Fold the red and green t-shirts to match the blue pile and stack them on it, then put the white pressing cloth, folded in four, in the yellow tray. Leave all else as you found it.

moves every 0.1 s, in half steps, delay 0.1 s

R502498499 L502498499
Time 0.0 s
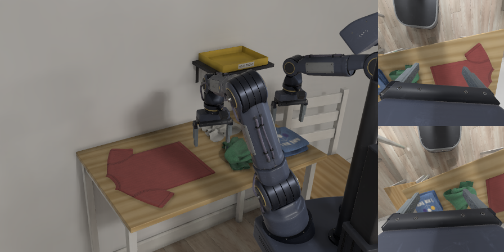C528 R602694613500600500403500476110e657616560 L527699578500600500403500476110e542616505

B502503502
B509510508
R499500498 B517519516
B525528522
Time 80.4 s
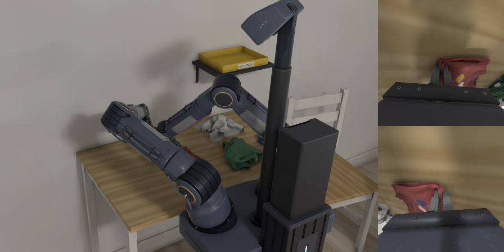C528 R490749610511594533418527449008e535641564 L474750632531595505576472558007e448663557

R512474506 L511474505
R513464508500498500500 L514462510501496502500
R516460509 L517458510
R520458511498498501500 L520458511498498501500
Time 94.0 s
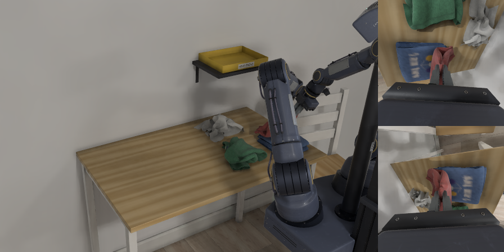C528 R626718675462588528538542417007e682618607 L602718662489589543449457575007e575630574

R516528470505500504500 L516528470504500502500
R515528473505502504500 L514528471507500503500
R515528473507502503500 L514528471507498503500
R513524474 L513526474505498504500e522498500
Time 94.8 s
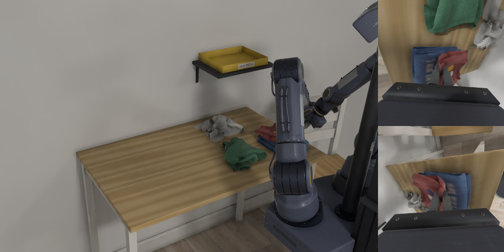C528 R632730665459584534535549420007e688619607 L609730652485585550451450571007e586628572

R510526479505500504500 L511526478505498504500
R511524480505500504500 L511524480505498504500
R507514485 L505514487504500502500
R500504493
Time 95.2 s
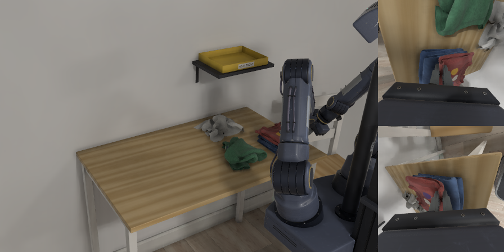C528 R635736661457582538533553422007e693622611 L611736647483583552451447569007e594628572

L498498497
hold
hold
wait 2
R498496497
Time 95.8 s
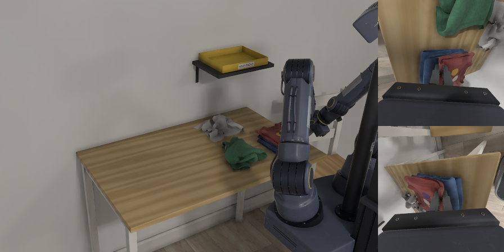C528 R635736661457582538533553422007e694623611 L611736647483583553451446569007e595628572

hold
hold
hold
R499500496503502501500 L501498494503498501500
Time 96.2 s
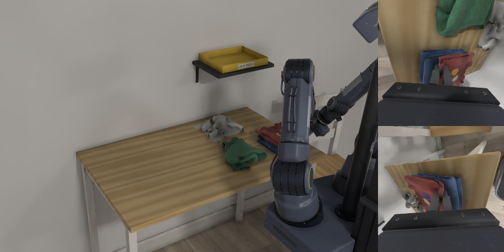C528 R634736661457582538533553422007e693623611 L611736647483583553451446569007e595628572

R503500493504502502500 L503500493506498501500
R504500492504502502500 L503500493507498503500
R503500493504502502505 L503500493504500502506
R501498494 L500498493501500502500
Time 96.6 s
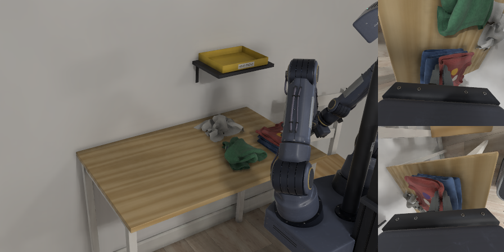C528 R635736660457581540531555423007e695623611 L612736646481581555451444567007e598628571

R502498492502500499518 L500498493501500502518
L503498493
R501498494500500500519 L503498493500500500527
R504498495 L501498494
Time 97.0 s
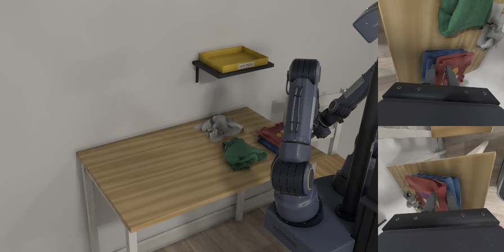C528 R635736659457580541531556423032e695623611 L612736645481581555452443567032e599627570

R503496493500500500513 L501496494502498499512
R502496492 L503496493
R502496492 L503496491500500500500
R505492489 L504494488
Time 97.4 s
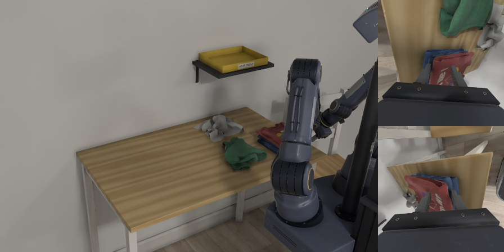C528 R636736658457580541531556423050e696623610 L613736644481581556451443566050e600627569

R509488484 L507488485
R510482479499500498500 L511482480499500498500
R510476476497500499504 L513476476497500499504
R510470476497498499500 L510470476497500499500
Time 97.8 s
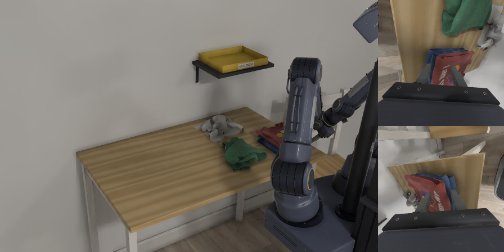C528 R638733655457581540531555423050e697621605 L615733641481582555451444567050e599625567

R512468479 L511466478
R507464483499500498500 L507466483499500498500
R505464487496500498500 L505464487496502498500
R498462490492498496500 L500462490491502494500
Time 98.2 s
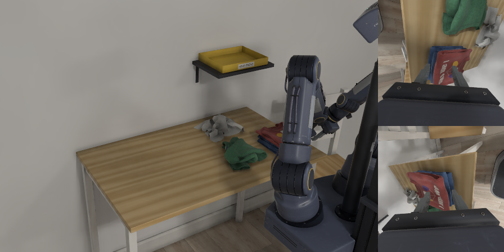C528 R640726651457582539532554422054e698617594 L617726637482583553451445568054e595622562

R496460491487496492500 L496460491486502490500
R493456490483496490500 L490456490483502490500
R488452489483496490500 L488452489483502490500
R483448490483496490500 L483448490483504490500
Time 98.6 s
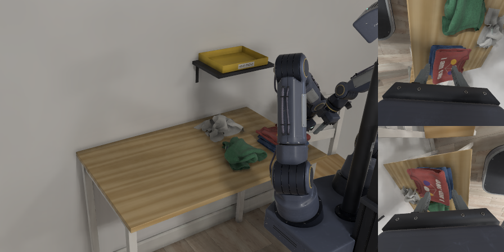C528 R639718649462588529537544418054e698615585 L616717635488589545449456574054e585620559

R479446490483496490500 L480448492483504490500
R485466493 L485466493
R495488496496498498500
hold
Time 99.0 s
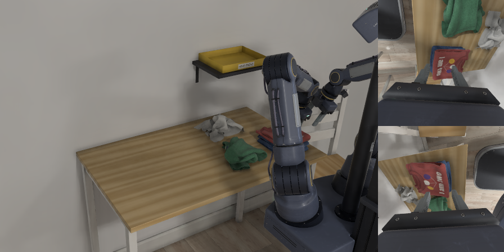C528 R636709648466592520541534415054e699615584 L612709634494593537448466578054e575619556

L502500499500500500500
hold
L499498498
hold
R499500498
hold
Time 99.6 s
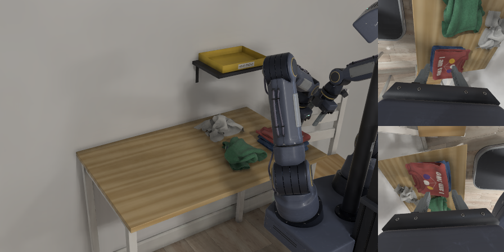C528 R636709648466592520541533415054e699615584 L613709634494593537448466578054e575619556

hold
hold
R489492495499510498497 L463494489496494501497
R480488492497522495495 L428490480493488500495
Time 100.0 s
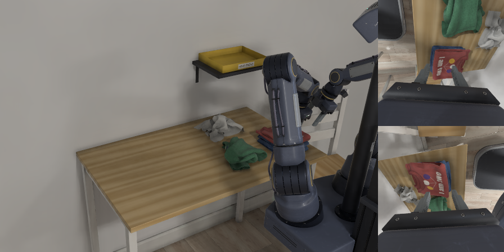C528 R636709648467592520540533415054e699615584 L612709634494593536448466578054e575619556

R470488489495526493500 L411490474492486498500
R468490488495526493500 L415492476490488500500
R469492490497526495500 L419494481490488500500
R469494490495526496494 L421496484490488500494
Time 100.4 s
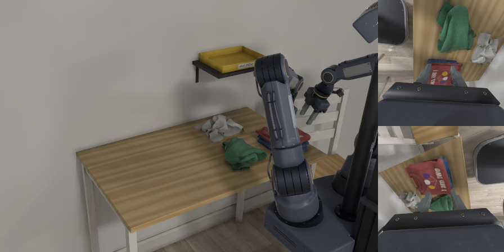C528 R630707646475594523525529407049e698616588 L594707629491595529441472575049e567618550

R465496488494526495500 L421496484490486500500
R462498487495526493497 L422496489492486498497
R460498488495526493500 L425498491492488498500
R459500487495526496500 L427500492492488498500
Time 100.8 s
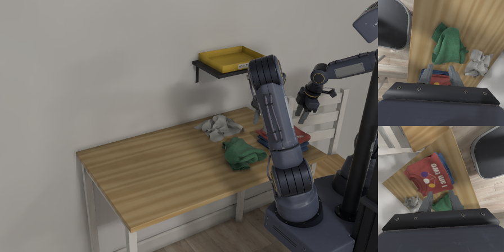C528 R623707644482596523510525404040e695616595 L579707627490597523434477571040e562618546

R456502486494528499500 L430500497492492496500
R455504487493530505500 L432502501493498490500
R452506487493532505500 L435506504495500486500
R449510486493532505500 L436508506495502486500
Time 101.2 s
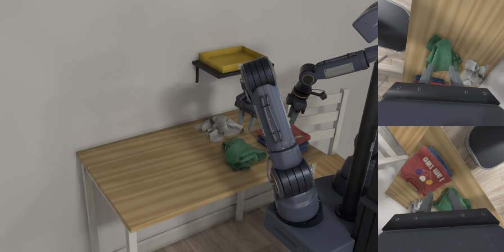C528 R613707642488597522487520403040e688618604 L562707627495599516429485569040e557620545

R445514487495532506500 L440510508495502486500
R444518485495532506500 L441514509495500486500
R442522487495532506500 L440516512494500487500
R439524486495532506500 L441518517496502488500
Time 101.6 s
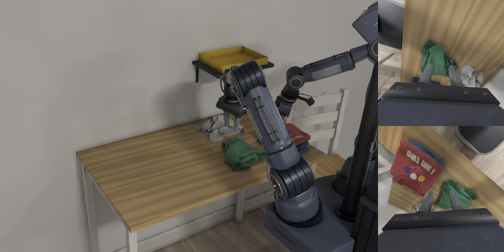C528 R600711639489597520463515408040e678620611 L549710629505599512428495570040e549624548

R436526486495532506500 L443518520496502488500
R439524486495528506500 L449518518496500488500
R463516492495518503500 L469512512497500492500
R489504495498506501500
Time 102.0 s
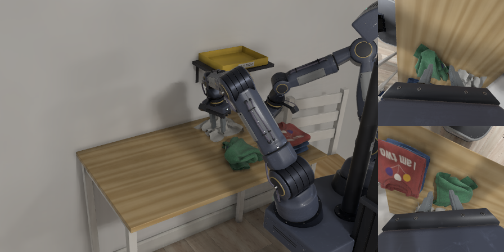C528 R587716637490598518444509418040e664624616 L537714633515599509429504570040e542631554

hold
hold
hold
hold
hold
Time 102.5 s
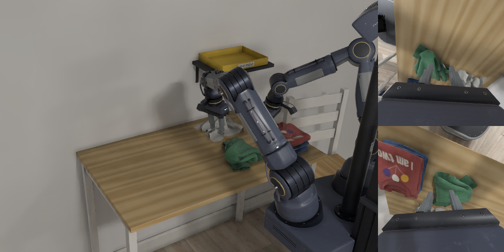C528 R587717636490598518443509419040e663624617 L537714633515599509429504571040e542632555

R503498501
hold
hold
hold
R480500524498492504500 L514508478501512504496
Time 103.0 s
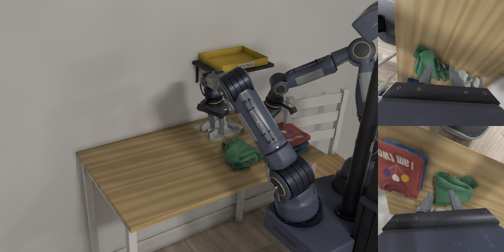C528 R587717637490598518443509419040e663624617 L537714633515599509429504571040e542632555

R461502549495482506497 L525518459498526508493
R453506559493478505500 L527524452498532511500
R454506554495480506500e478542549 L526524457500530510497
R458508548495480506500 L524526461498530508500
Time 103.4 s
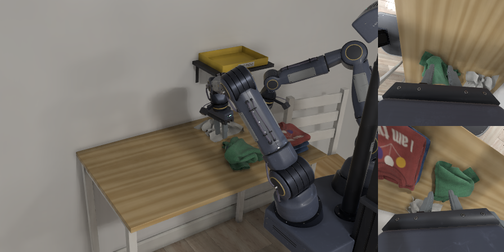C528 R579717646485598513453504412037e659629623 L541719625510599506443501582030e543629551

R461510549495480506500 L520526466498532508500
R461516546498482504500 L518528473498528508500
R465520544499486503500 L517526476497522507500
R465526541501488502500 L517528479497520507500
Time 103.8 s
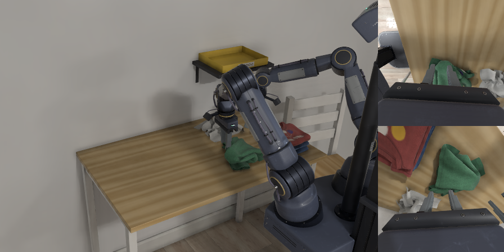C528 R570720657481598507465500406037e655638632 L545725619505600503461499592030e544627549

R469532539501490502500 L515530483497520507500
R472540537501490502500 L514530485496520505500
R476540532501490502500 L513528491498518504500
R484524519 L508518494499512503500
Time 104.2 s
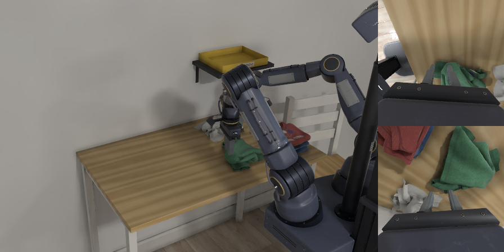C528 R564727664480598505472499404037e647647637 L548730616501600501474500596030e544628550

R495508506
R502498499
hold
hold
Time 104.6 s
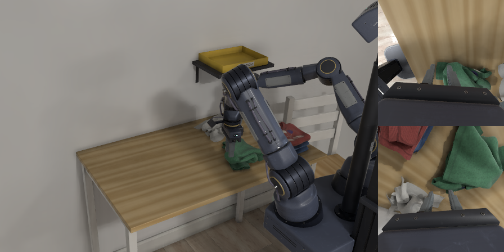C528 R562730667479598505475500403037e645650638 L549733615500600500479500598030e544628551

hold
R501516509494510495497 L517518496504500502497
R501534519485520489496 L531536493509502503496
R500542517480522489500 L533540494511502502500
R502536510483522490500 L524536496509502503500
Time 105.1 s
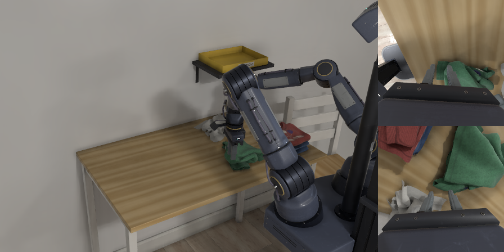C528 R562734669484599501468496405035e642655639 L552737615499600503479496598030e545628552

R503534505490514492500 L515532497
R500532500 L507530500503500501500
R502530499 L501526502
R502528499 L501522502
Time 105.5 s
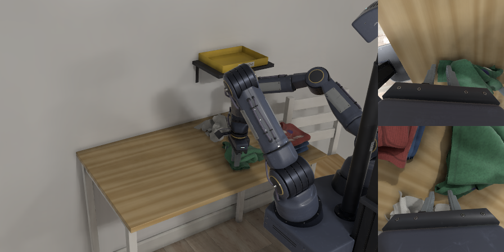C528 R562742671489599494458490410033e637662641 L555744615498600508480492598026e546630556

R502526499 L499518503
R502522499 L498516504
R502514499 L499508503
L500502500
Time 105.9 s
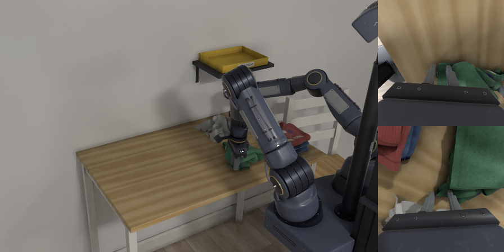C528 R562748671489599494458490410033e636665642 L555749615498600508480492598026e545632559

hold
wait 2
R501500497 L502500499
R501502497 L502502499
L502504499
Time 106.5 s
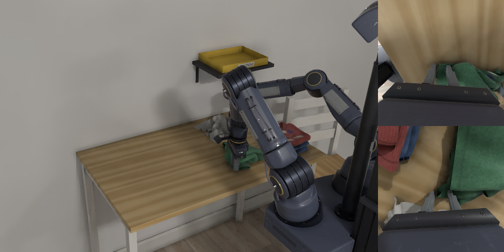C528 R562749671488599494458490410033e636665642 L555749616498600508480492598026e545632560

R502500499 L502504499
R502502499 L502504499
L500502500
L500502500
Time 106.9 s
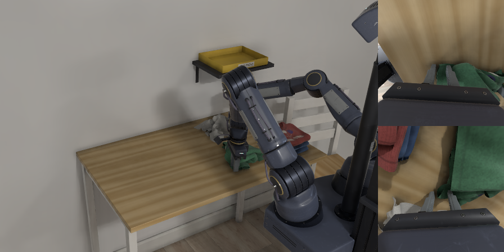C528 R562749671488599494458490410033e636665642 L555750616498600508480492598026e545633560

R502500499 L500502500
R501502497 L502504499
L502504499
R500502500 L502504499
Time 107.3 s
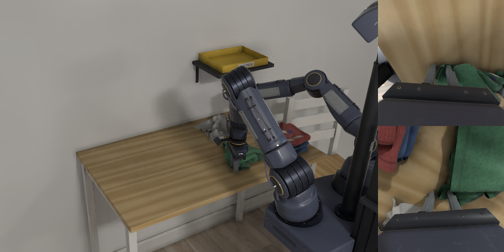C528 R562750670488599494458490410033e636665642 L554751616498600508480492598026e545633561

hold
hold
hold
hold
hold
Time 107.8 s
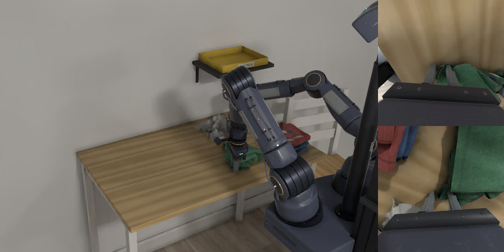C528 R562750671488599494458490410033e636666642 L554751616498600508480492598026e545633561

hold
R501502497
L502502499
R502502499
R502502499
hold
L502504499
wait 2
R502502499500500500496 L502504499500500500497
R501504497 L501502502
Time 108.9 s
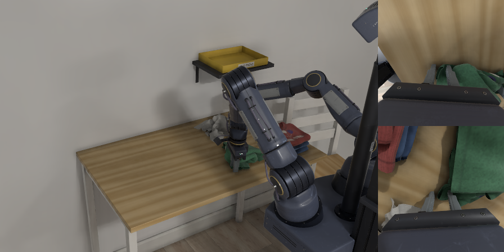C528 R562751670488599494458490410033e636666642 L554751616498600508480492598026e545633561

R499504496500500500492 L501502502500500500495
L501502504503500501500
R498502494500500500493 L501502502503500501497
R499502496 L499502503
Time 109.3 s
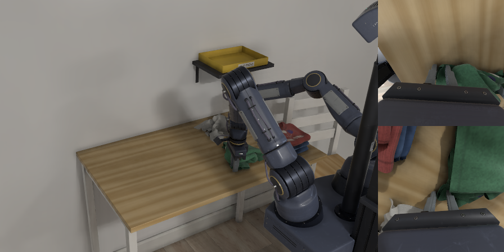C528 R562751670488599494458490410021e635666642 L555751616498600508480492598018e545633562

R499504496500500500496 L499502503500500500497
hold
R499502496501500502496 L501502502500500500497
R498502494 L499502503
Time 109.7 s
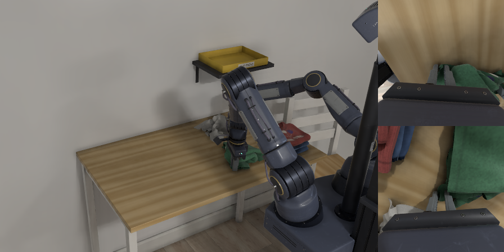C528 R561751669488599494458489410013e635666642 L554751617498600508480491598012e544634562

R501504494502500499494 L501502502500500500494
R501504494502500499494 L501504502500500500494
R501504497502500499495 L501504502
hold
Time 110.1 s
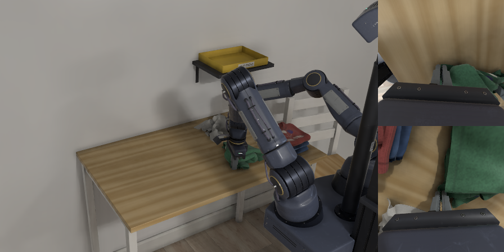C528 R561750669488599495458490410003e635665642 L554751618498600508480491598004e544634562

L502502499
hold
R502504496500500500500
hold
R502504499
hold
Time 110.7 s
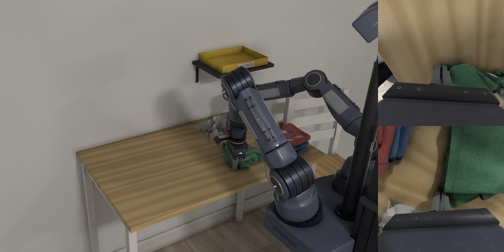C528 R561750668488599495458490410002e635665642 L554751618498600508480491598004e544634562

hold
R499478496508496497500 L494480492501504502500
R498454494515494497500 L488458486502508506500
R494438492520492498500 L486446483502508506495
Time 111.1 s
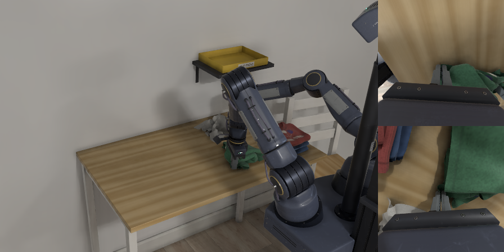C528 R561749668489599496459492409002e635664641 L554750617498600509481491598003e544633561

R496438491519492496500 L487444482503510505500
R497440492519492496500 L482446481503510505500
R497442492519492496500 L480448482502510506500
R498444490516490499500 L480450482503512508500
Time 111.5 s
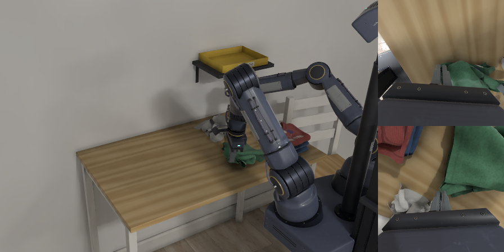C528 R560736667491599510464506407002e635653635 L550738614494599511489488599003e545627550

R498446487512488499500 L477448482506514508500
R497448485511488502500 L474448479506516508500
R495448482511488502500 L470450477506516508500
R497450482511486502500 L468450476506516508500
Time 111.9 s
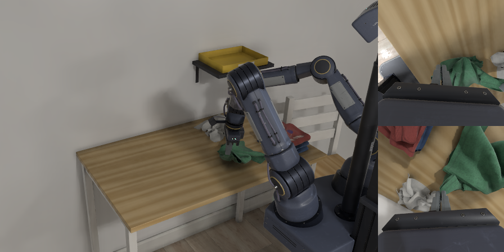C528 R559725664489598519471515405002e637645630 L545727610490598515499484599002e547622539

R496450481510486500500 L467450477506516508500
R498448480510488500500 L466450475506516508500
R500450478511488502500e514478485 L466452475506516508500
R500452478511486502500 L466450475506516508500
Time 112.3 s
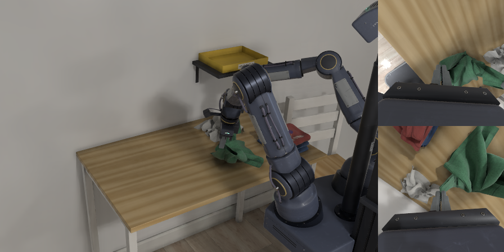C528 R558714660487596525480523405002e639639626 L537717605486597521512481597002e550619526

R501452480511486502500 L464450476507516510500
R504448481511488502500 L465448478507516510500
R505450479511488502500 L466450480504516509500
R505450479510486500500 L466448480504516509500
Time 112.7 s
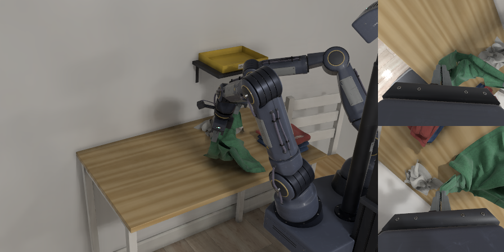C528 R558704656482593532489530405002e643634622 L530706600483595527525477594002e555617515

R507450483510486500500 L467448481506516508500
R510446483513488501500 L469446483507516510500
R512446482513490501500 L469446483506514513500
R513450484512492499500 L471448483506512513500
